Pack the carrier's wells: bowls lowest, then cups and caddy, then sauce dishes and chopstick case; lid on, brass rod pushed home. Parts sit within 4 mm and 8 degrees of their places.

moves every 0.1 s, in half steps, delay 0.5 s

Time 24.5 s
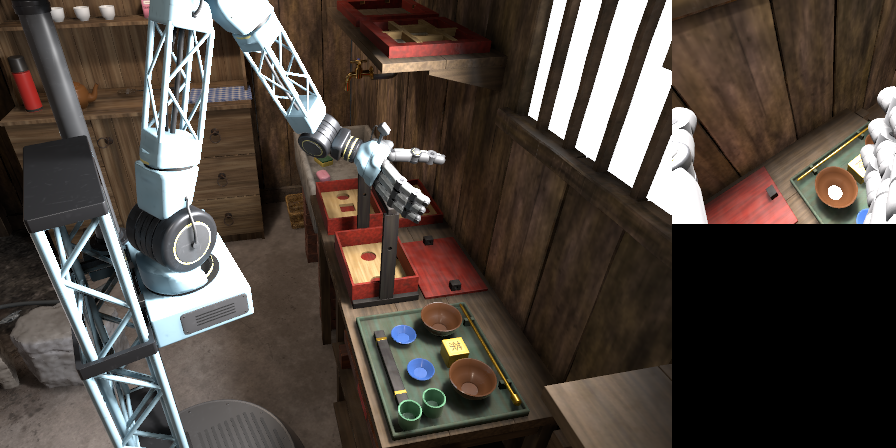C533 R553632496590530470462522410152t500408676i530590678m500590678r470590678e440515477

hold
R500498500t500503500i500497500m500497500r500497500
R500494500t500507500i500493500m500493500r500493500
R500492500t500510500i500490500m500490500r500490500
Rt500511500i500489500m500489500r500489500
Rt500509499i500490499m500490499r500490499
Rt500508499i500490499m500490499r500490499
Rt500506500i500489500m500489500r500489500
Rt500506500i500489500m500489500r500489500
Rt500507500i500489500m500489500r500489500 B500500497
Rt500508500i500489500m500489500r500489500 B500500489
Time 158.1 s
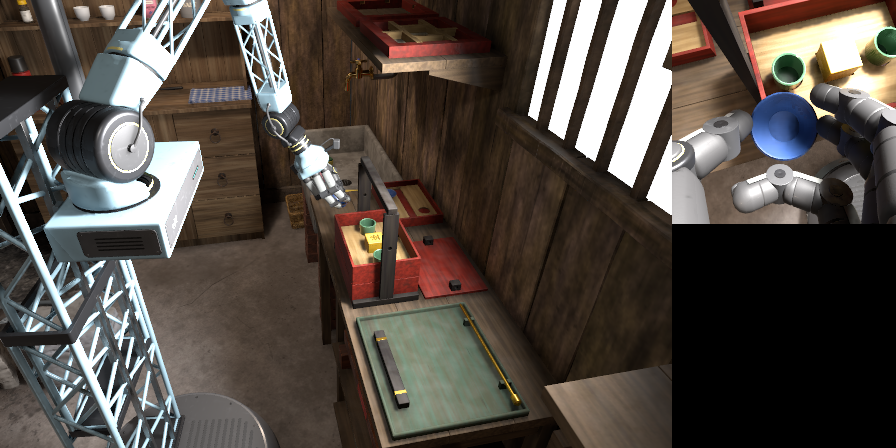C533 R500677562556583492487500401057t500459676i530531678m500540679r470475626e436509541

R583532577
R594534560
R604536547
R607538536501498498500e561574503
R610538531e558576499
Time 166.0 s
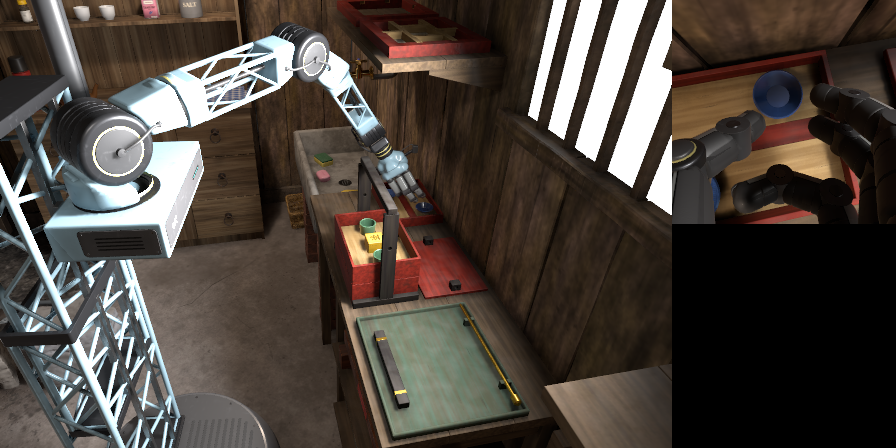C533 R560705609556583499498501400039t500471676i530531678m500533678r470475626e475564544

R408472473498480501500
R416476473498482501500
R419476468498482501500e497442472
R414476465500480500500e517440456
R412472455501476502500
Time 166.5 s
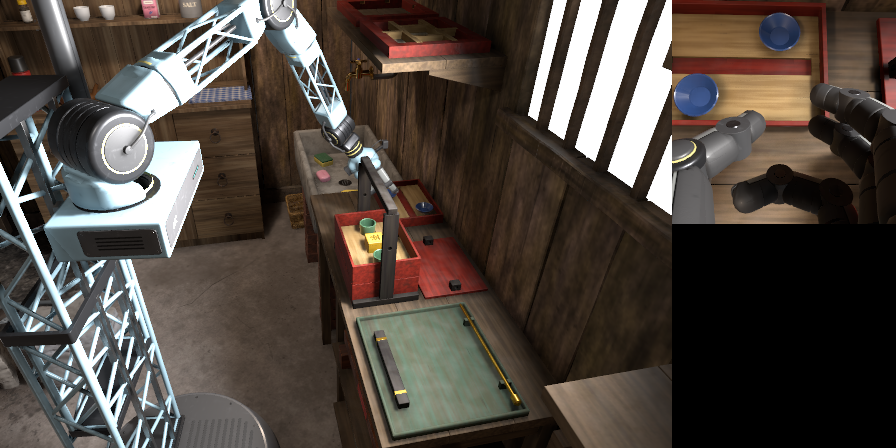C533 R534697602555583511519501402039t500471676i530531678m500533678r470475626e455540551

R407472446501472502500
R416470431498470501500
R428474416498468501500
R445478403501468502500
R461484392501468502500
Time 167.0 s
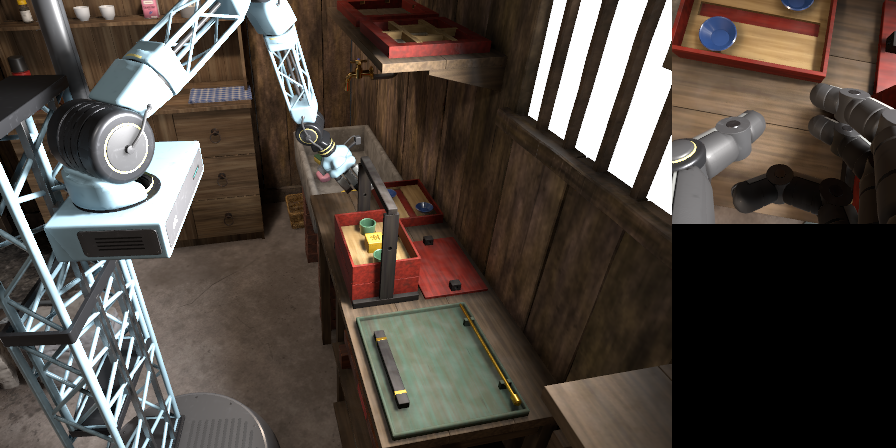C533 R513690594553582521536500407039t500471676i530531678m500533678r470475626e453525544

R482488385501468502500e572476406
R496492383500470500500e574484404
R509496380501472502500e578492395
R518498379501474502500e577496386
R525500382501476502500
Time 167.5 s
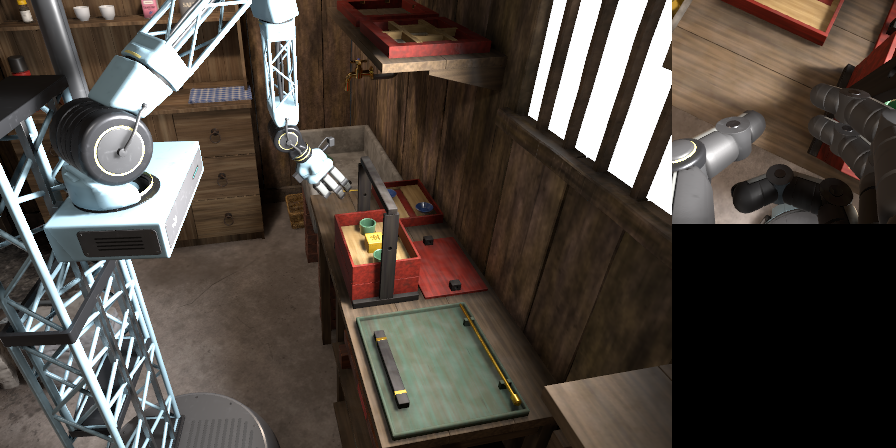C533 R495684573545583534560500420039t500471676i530531678m500533678r470475626e465513525

R524500386500476500500
R525502390500476500500
R526500394500478500500
R524500394501478502500e536500379
R522500397500478500500e528498379
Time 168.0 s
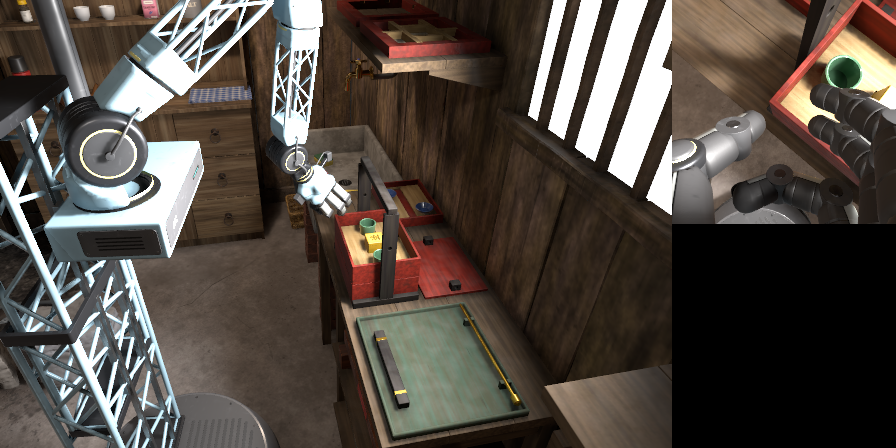C533 R497682544536583544577500436039t500471676i530531678m500533678r470475626e483510499

R523500399500478500500e521500376
R521502401500480500500
R522500403501480502500
R521502406501480502500
R522502405500480500500e493504373
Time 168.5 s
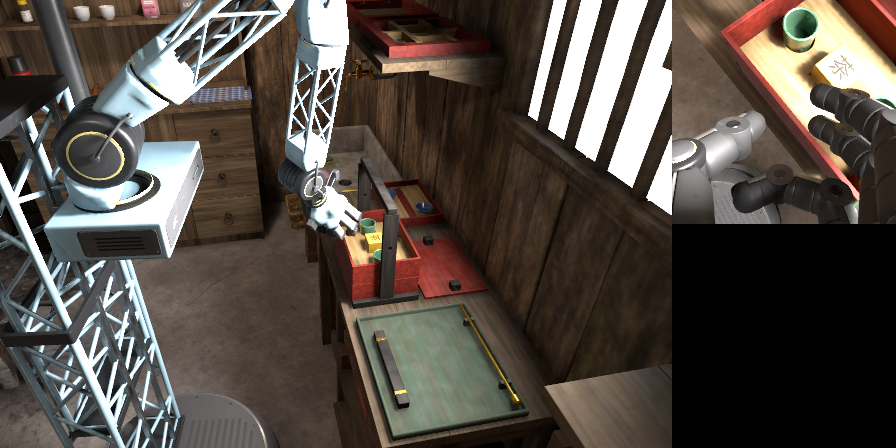C533 R502682518527582550588500452039t500471676i530531678m500533678r470475626e493510470

R522502418500482500500e490506393
R516502436500486500500
R510502458500490500500
R503502481
hold
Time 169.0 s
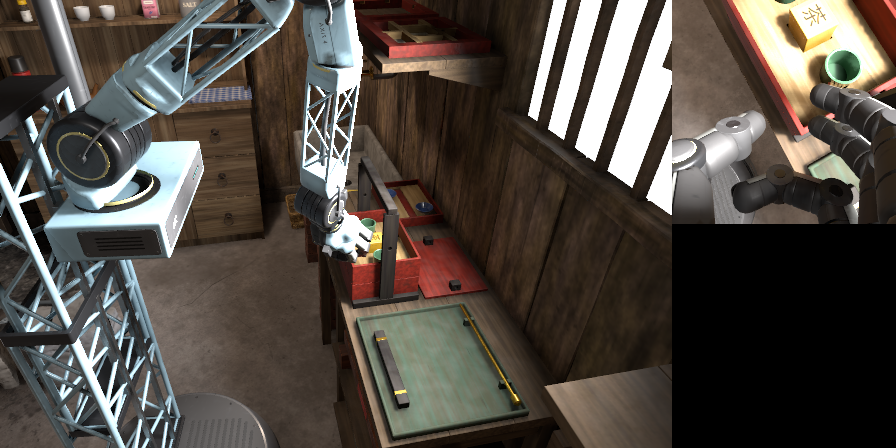C533 R507683494518582554595500468039t500471676i530531678m500533678r470475626e495511438

hold
hold
hold
R502500499
R505504497498500501500
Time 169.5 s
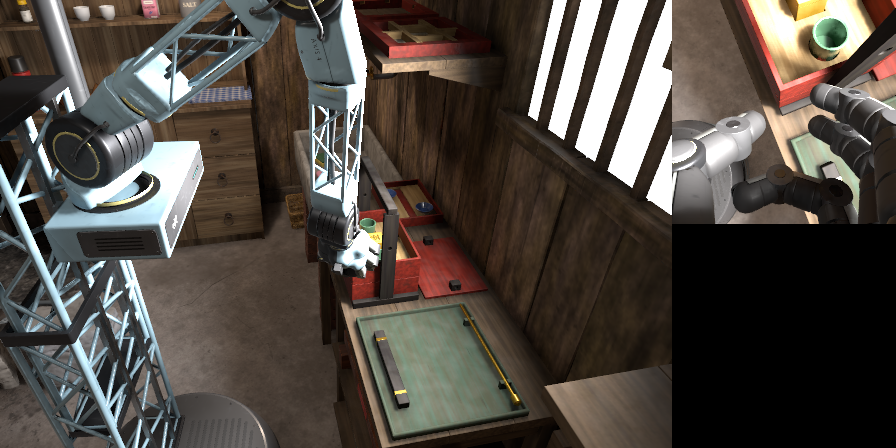C533 R509683484514582555597500476039t500471676i530531678m500533678r470475626e493512425

R512508491496500499500e502506491
R517512485495498495500e502510485
R521516478492498494500e503512481
R524520473490498494500e505516478
R531524467488498495500e505518474
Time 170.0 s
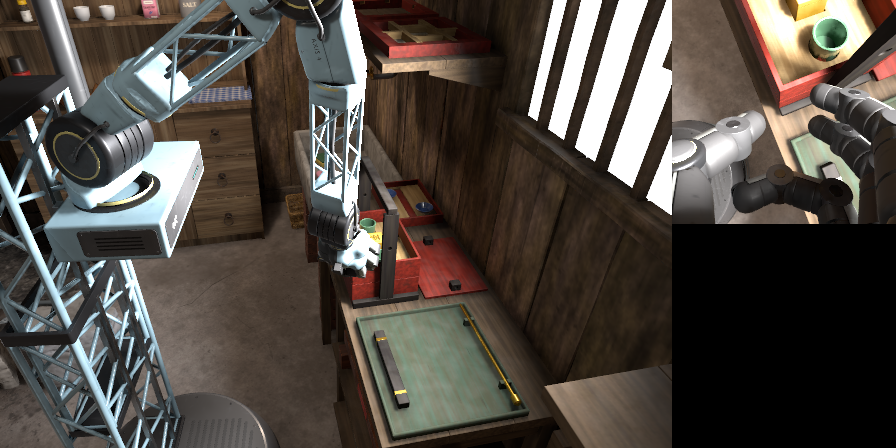C533 R510683484514583555597500476039t500471676i530531678m500533678r470475626e493512425

R533528462488496495500e504522470
R534530458486496495500e505524465
R535530453484494496500e504526462
R536532447484494496500e503528458
R535534443485494498500e501532456
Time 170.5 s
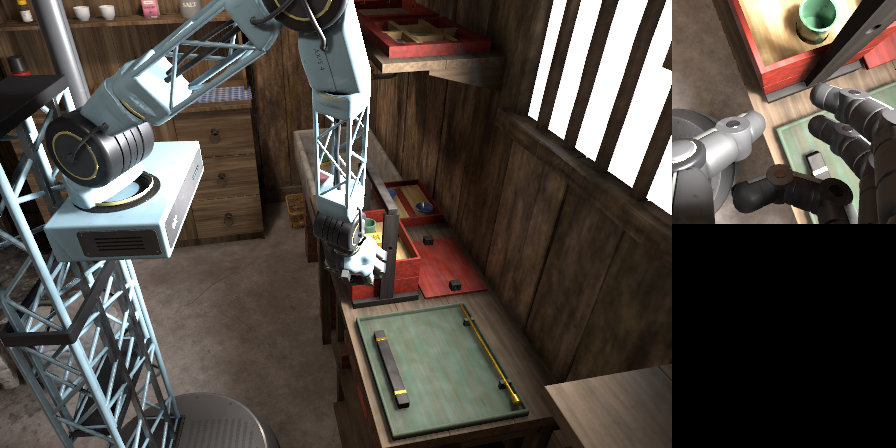C533 R516688478516586549597494477039t500471676i530531678m500533678r470475626e494515420

R530534442485494500500e500532454
R529532445486492502500e500534452
R524532444488490501500e497536451
R521532445491490504500e495538450
R515530446491490506500e492538448
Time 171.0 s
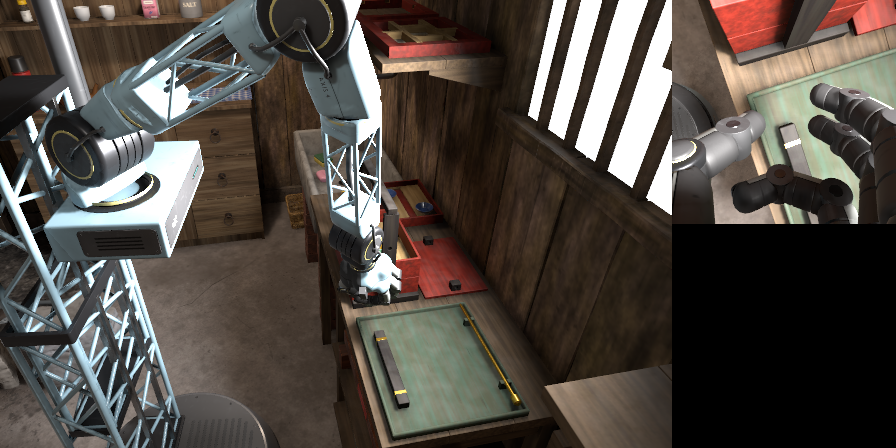C533 R524696466517590539598489483039t500471676i530531678m500533678r470475626e495523409

R516526450494488508500e490540445
R512526451496488509500e486544440
R508518459501488510500e485540444
R505516464504488509500e483540444
R504512468508488508500e480538447
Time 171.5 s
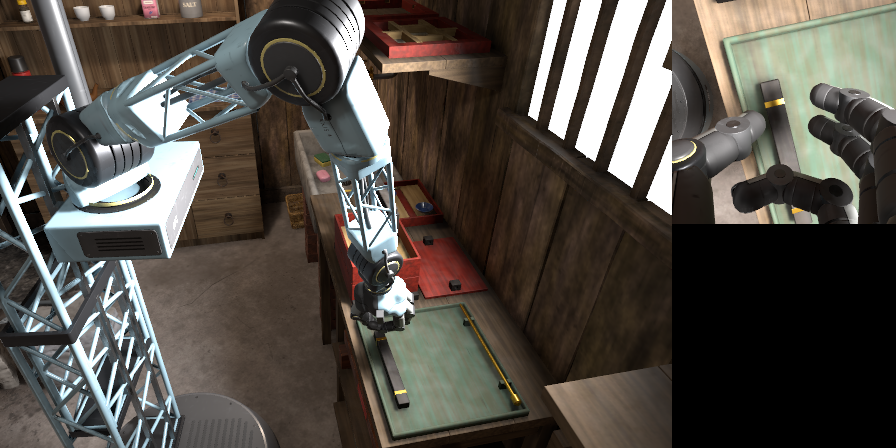C533 R530704452512594532599490492039t500471676i530531678m500533678r470475626e493532395

R503508472510490508500e478540448
R502502477512490507500e476538448
R503500481514490507500e477536452
R504498484516490504500e478536456
R505496486516490504500e477534459
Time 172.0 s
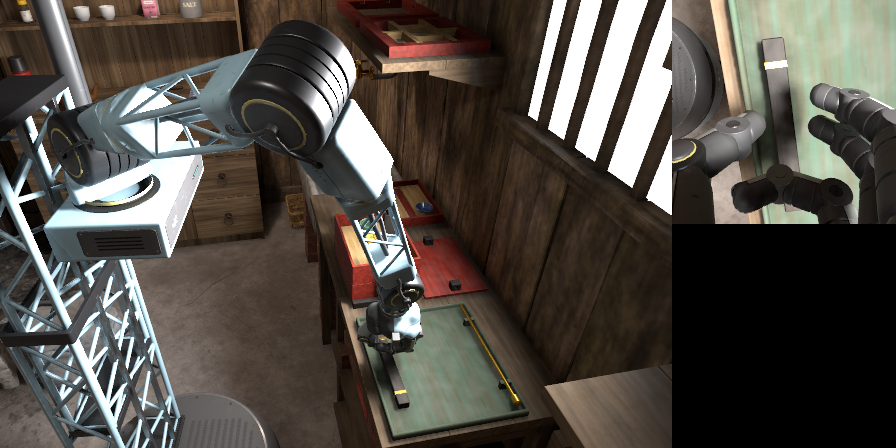C533 R532709442501594533600498503039t500471676i530531678m500533678r470475626e489542381

R505492488515492502500e478530462
R504492491515492500500e479528466
R506490492515494500500e483522474
R502494493513494501500e483522475
R505492495510496499500
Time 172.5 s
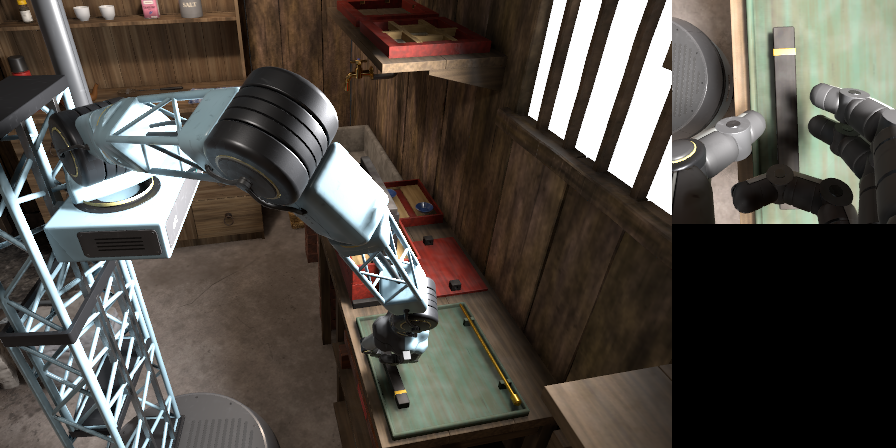C533 R533709437493590544599502512039t500471676i530531678m500533678r470475626e484551370

R503494497508498498500e488510485
R501496498506498498500e494506491
hold
R500500500
hold
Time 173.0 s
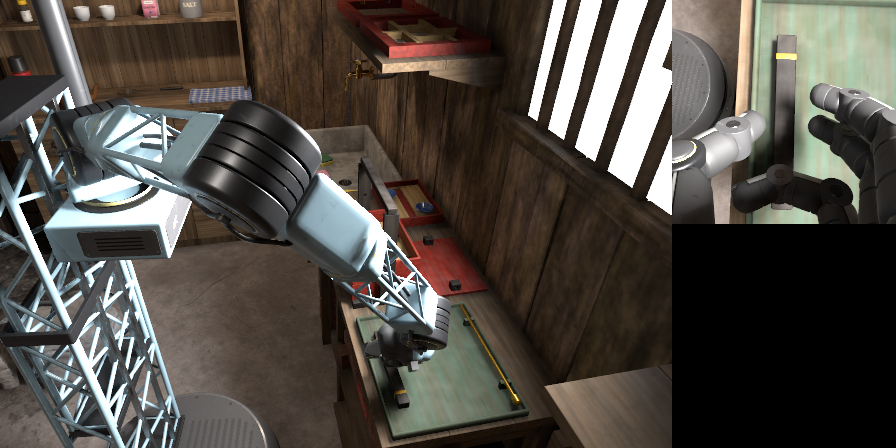C533 R534707435490584553598501518039t500471676i530531678m500533678r470475626e479556363

hold
R499520504
R500540508501502502500
R499556513
R499556513
R498546509
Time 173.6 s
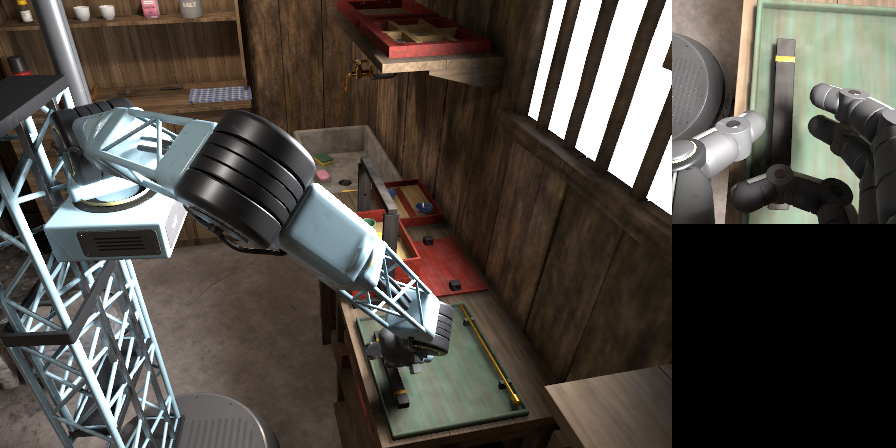C533 R534706435490583555598500519039t500471676i530531678m500533678r470475626e478557362

R498534507
R501520504
R503514503
R507508502
R505506503
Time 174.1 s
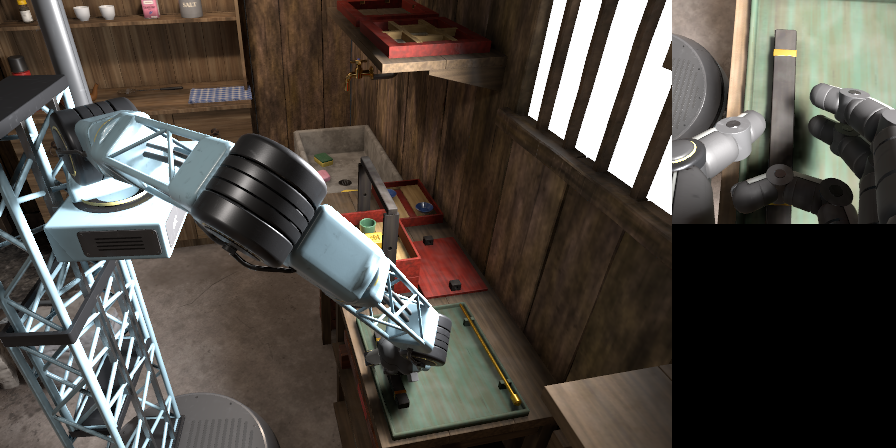C533 R534717437490582556598500518039t500471676i530531678m500533678r470475626e482567363

hold
R501502502
hold
hold
hold
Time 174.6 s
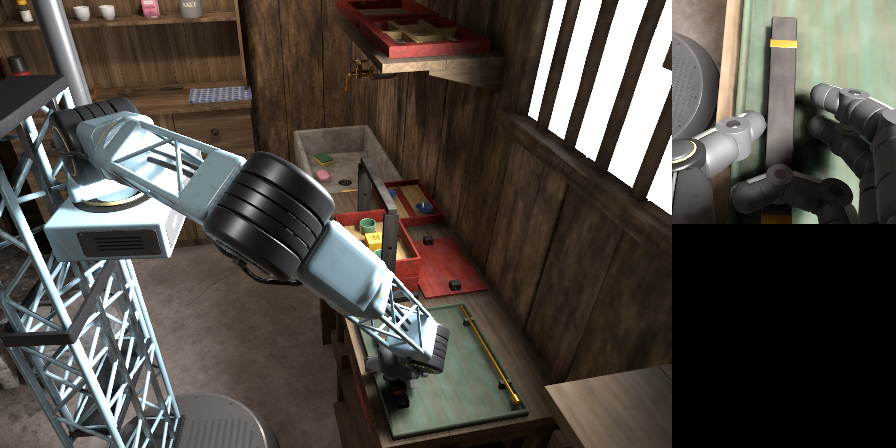C533 R535721438490583555598500518039t500471676i530531678m500533678r470475626e484570364

R500498500t500504500m500496501r500500499
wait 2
R500500500m500496501
Rm500495500
Rm500495500
Rm500494499
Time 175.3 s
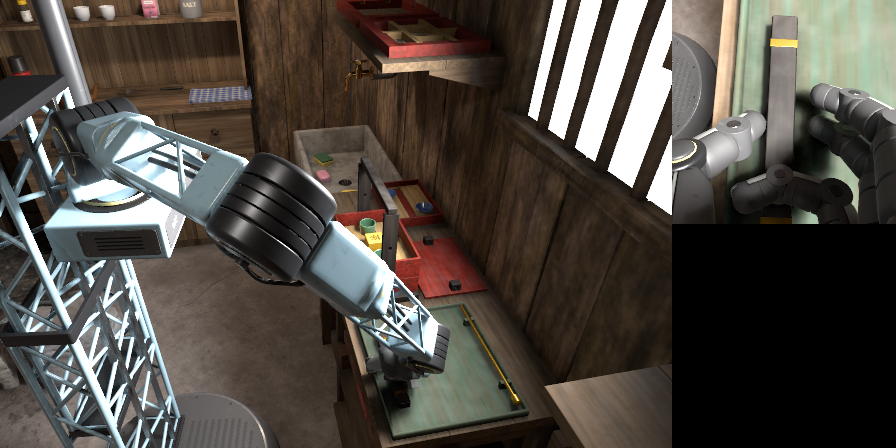C533 R535722438490583555598500518034t500473676i530531678m500530679r470475625e484570364

Rm500494499
Rm500494499
Rm500495499
Rt500502499m500495500
hold
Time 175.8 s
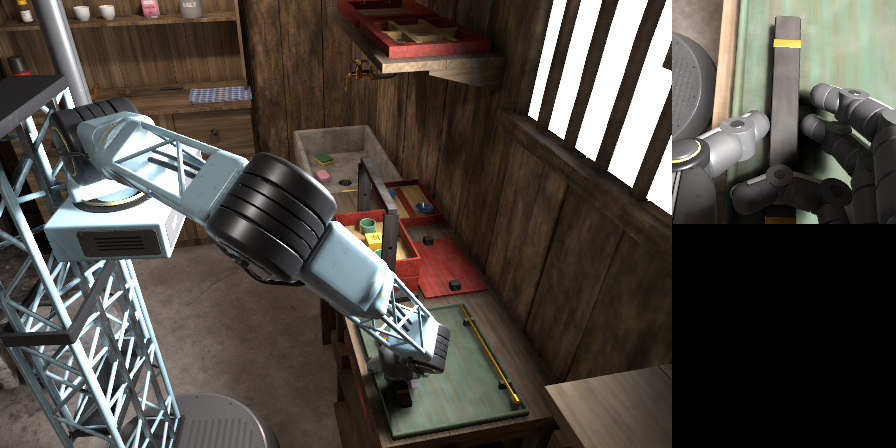C533 R535722438490583555598500518026t500475676i530531678m500524679r470475625e484570364

Rt500504498m500495500
R501488502t500505498m500494499
R503464505m500492497
R522452519t500505498
R550456539
R576470559
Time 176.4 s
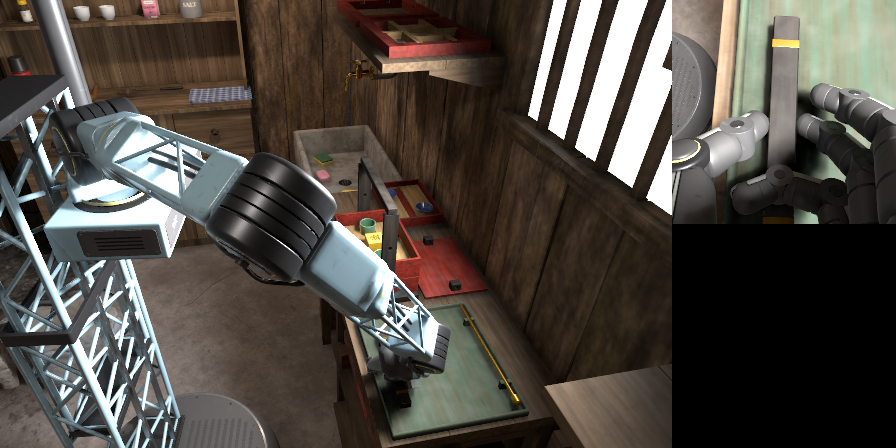C533 R535722438490583555598500518023t500474676i530531678m500520680r470475625e484570364

R588478568
R591484571
R591486571
R590488573e548522566
R586488576e544526563
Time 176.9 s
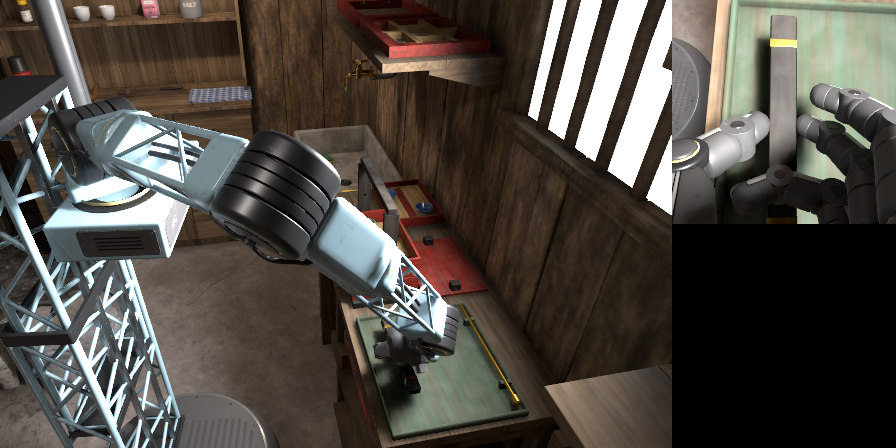C533 R543713445490583555598500518022t500475675i530531678m500520680r470475625e488565370

R578488583e543524567
R572488591499500498500
R560490602
R547492608
R531494610
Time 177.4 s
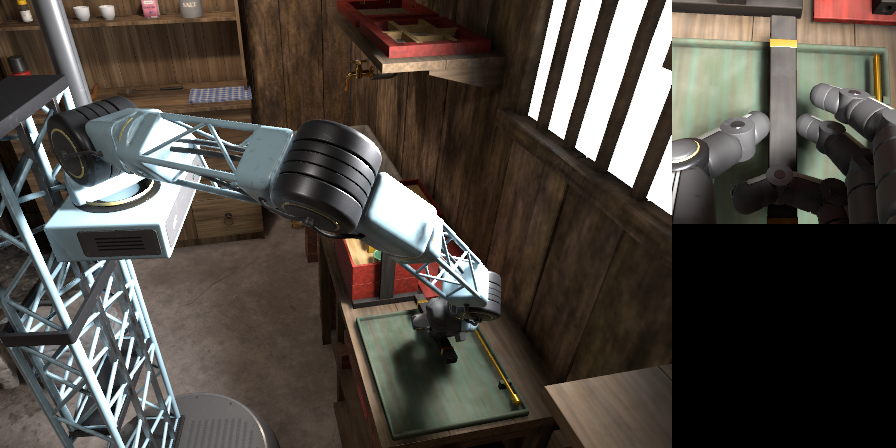C533 R566709463489582555598501518022t500475675i530531678m500520680r470475625e501570387

R521494610
R509494613
R499496614
R489498615
R483498614
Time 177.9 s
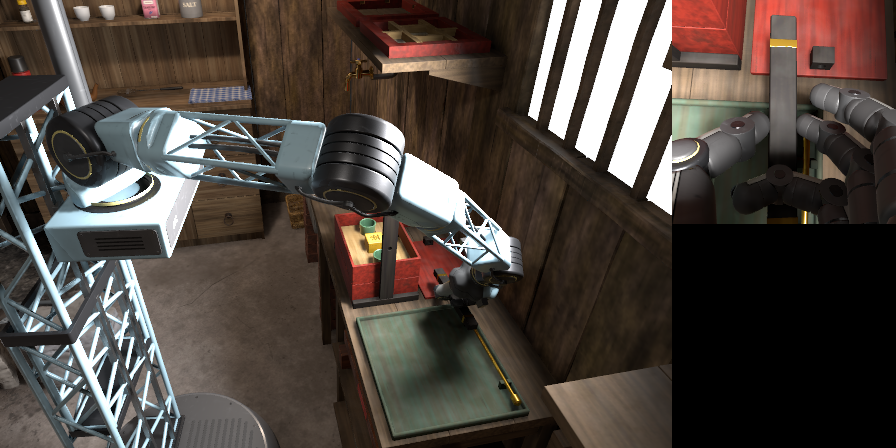C533 R580707489489583555598501518022t500475675i530531678m500520680r470475625e511574407

R479498615e513502563
R476498614e511502565
R476500612
R478498613
R476500614
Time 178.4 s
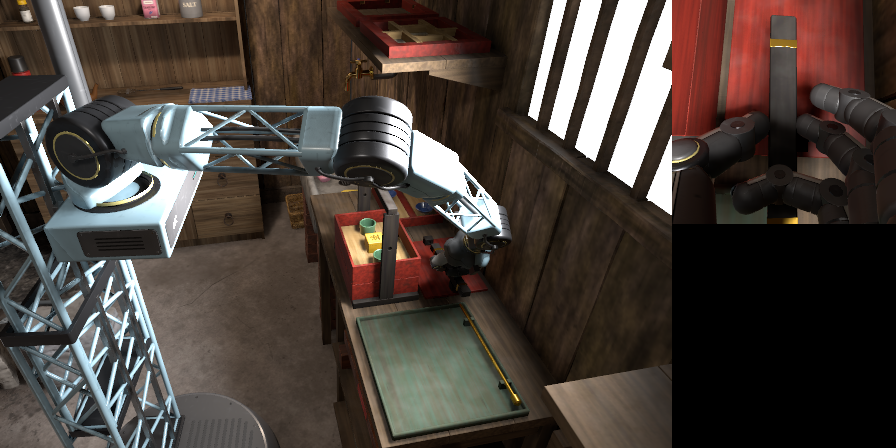C533 R579707517489583555598501518022t500475675i530531678m500520680r470475625e517574426

R476500614
R476500614
R478498613
R478498613
R478498611
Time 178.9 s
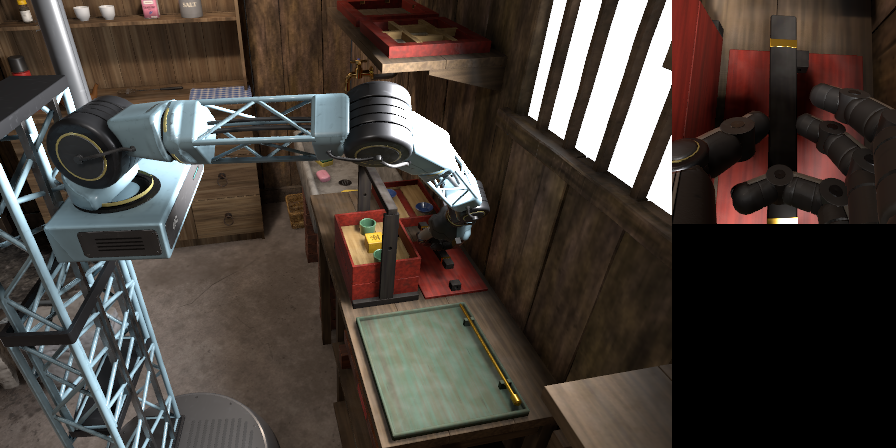C533 R574707546489583555598501518022t500475675i530531678m500520680r470475625e519574445

R476500614
R476500614
R479500615
R483498614
R485498614
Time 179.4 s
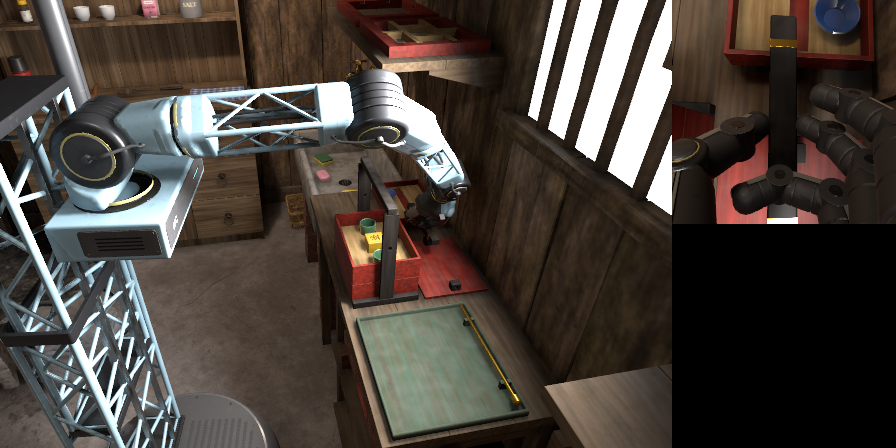C533 R568706575489583555598501518022t500475675i530531678m500520680r470475625e519576467

R489500615
R493508607
R497524592
R500538564502502499500
R501546535
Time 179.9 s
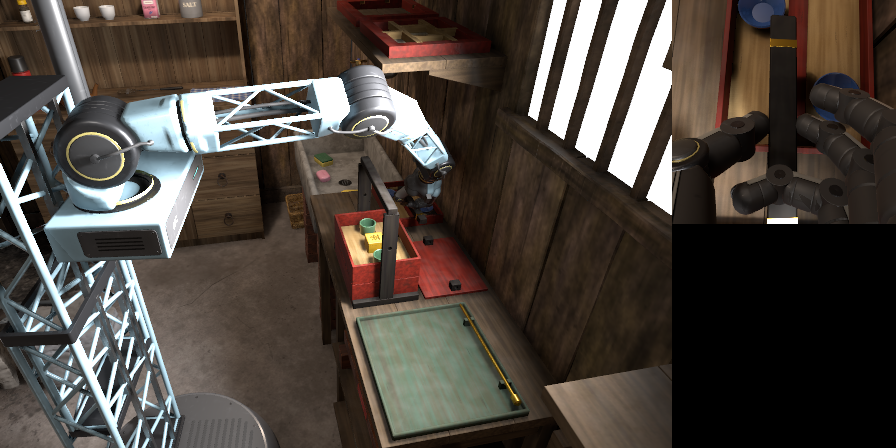C533 R563707604489583555598501518022t500475675i530531678m500520680r470475625e513582490

R501536510
R499518502
hold
hold
hold
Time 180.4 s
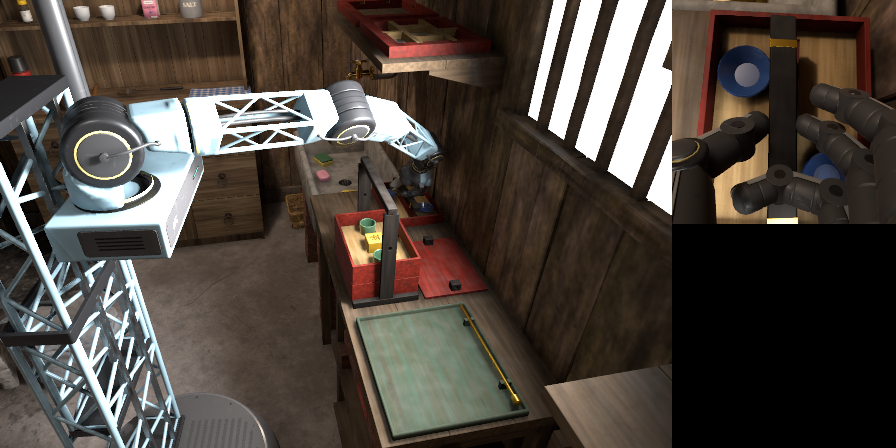C533 R562713624488583555598502518022t500475675i530531678m500520680r470475625e505598509

hold
R501500498
R501502498499502498500
R501506498501504496500
R501508498502504493500
R501510496502504491500
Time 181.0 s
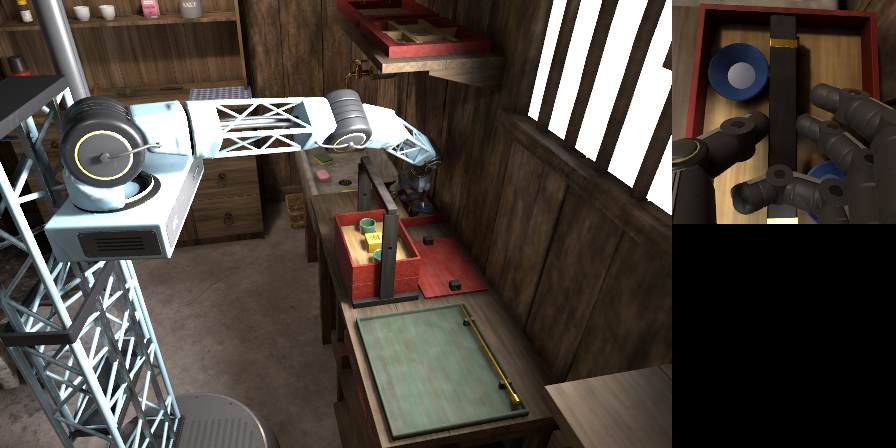C533 R562716624489582556598501518022t500475675i530531678m500520680r470475625e504600510

R501514498502504493500
R500518500
R500516500
R500508500
Rt500500501
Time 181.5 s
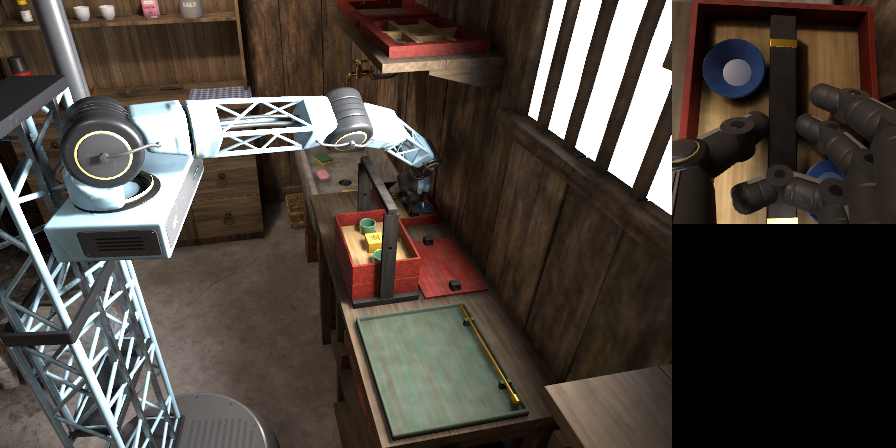C533 R563718623494582557599497515022t500475675i530531678m500520680r470475625e505599508

hold
hold
Rm500492497
hold
Rm500492497
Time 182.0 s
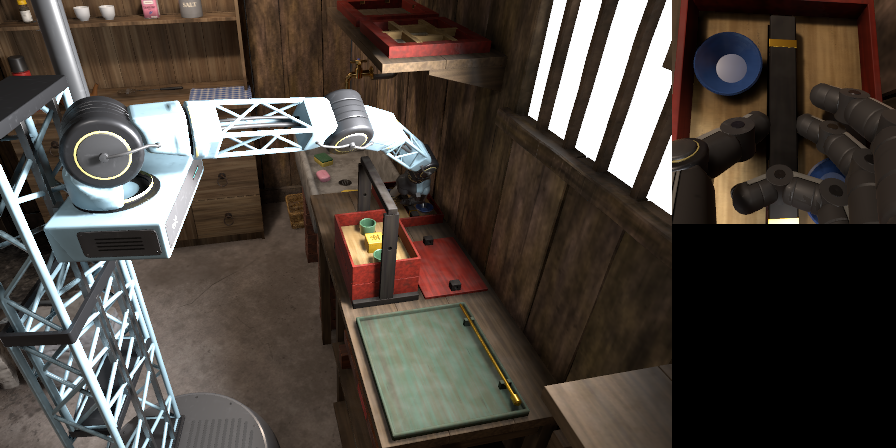C533 R563720624496582557599496514021t500476675i530531678m500520680r470475625e505600508

hold
hold
hold
hold
hold
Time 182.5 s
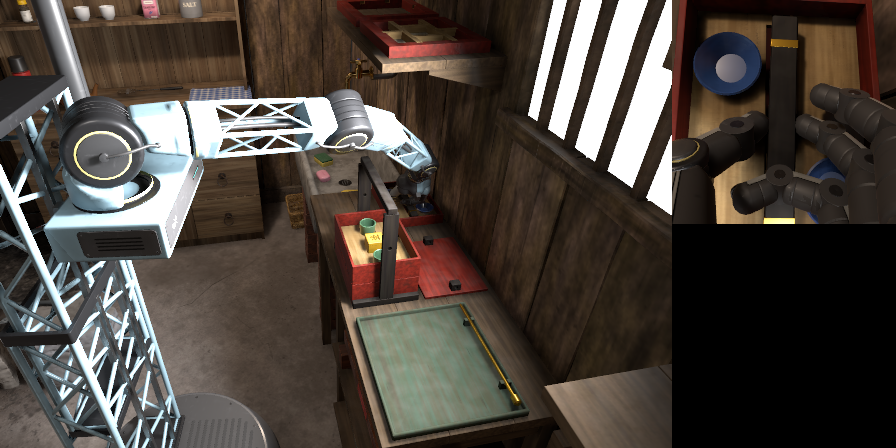C533 R563719623495582557599496514022t500474676i530531678m500520679r470475625e505600508

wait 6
R498506499
Re501502496
hold
R498506499
hold
R498508499
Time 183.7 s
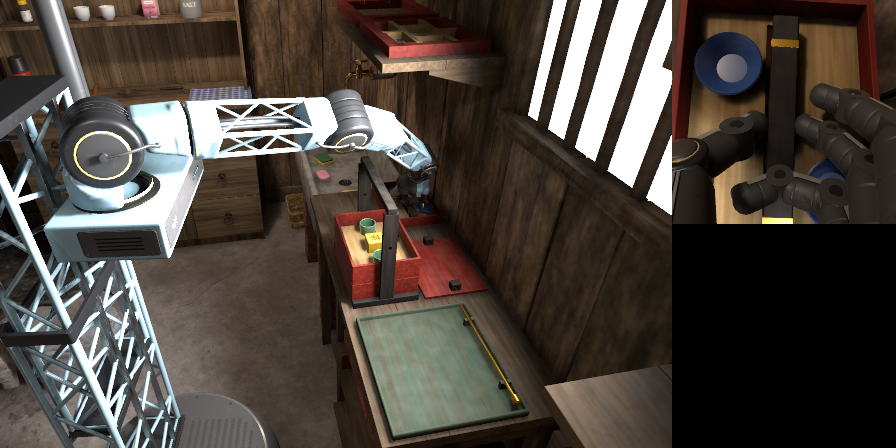C533 R563719623495582557599496514022t500474676i530531678m500519679r470475625e505600508

hold
hold
hold
hold
hold
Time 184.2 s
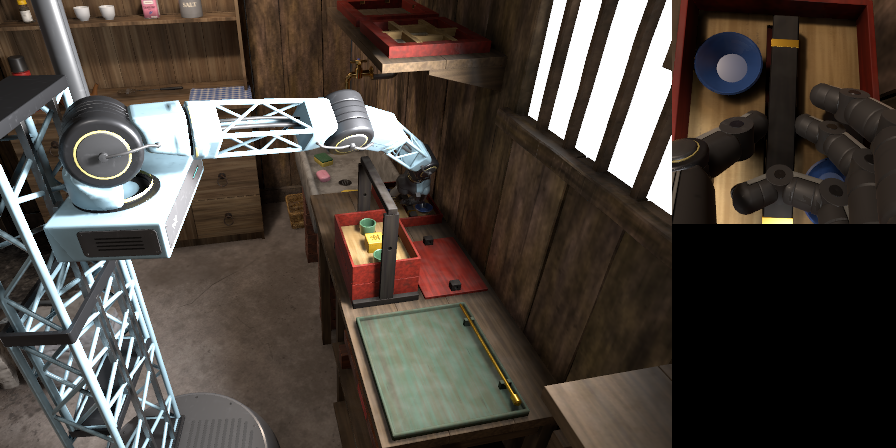C533 R563719623496582557599496514022t500474676i530531678m500519679r470475625e505600507

hold
hold
hold
hold
hold
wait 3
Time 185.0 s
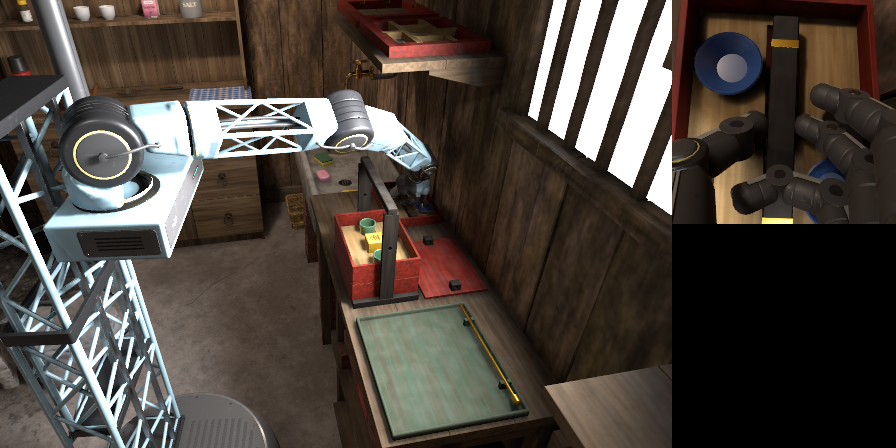C533 R563719623495582557599496514022t500474676i530531678m500519679r470475625e505600507

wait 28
R500500500
R500494500
R500492500
Rt500502500m500494499
R499498498t500501500
hold
Rt500501500m500494499
